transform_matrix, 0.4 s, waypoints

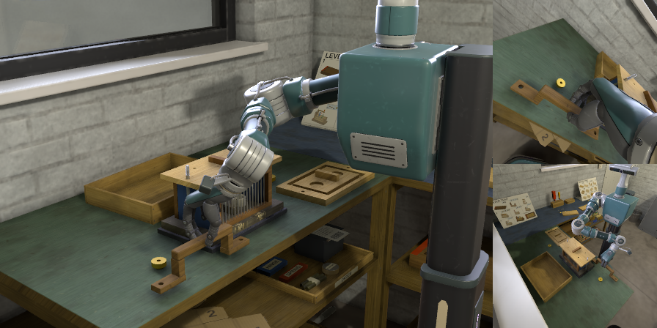R 367 187 930, 4 -1 -100, 99 -9 4, 17, tips 15 32 124, 23 64 125, 6 64 125, -10 43 56, -22 41 51. Base. Camera -316 1100 1486, 50 -80 -33, -85 -53 -1
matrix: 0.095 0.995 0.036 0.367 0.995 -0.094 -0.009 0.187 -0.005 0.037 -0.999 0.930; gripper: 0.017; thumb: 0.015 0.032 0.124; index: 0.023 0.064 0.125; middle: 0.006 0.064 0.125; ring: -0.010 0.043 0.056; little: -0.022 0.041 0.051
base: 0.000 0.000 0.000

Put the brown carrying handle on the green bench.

matrix: 0.095 0.995 0.039 0.367 0.995 -0.095 -0.007 0.187 -0.003 0.039 -0.999 0.915; gripper: 0.002; thumb: 0.017 0.056 0.115; index: 0.022 0.051 0.121; middle: 0.006 0.051 0.120; little: -0.021 0.041 0.051
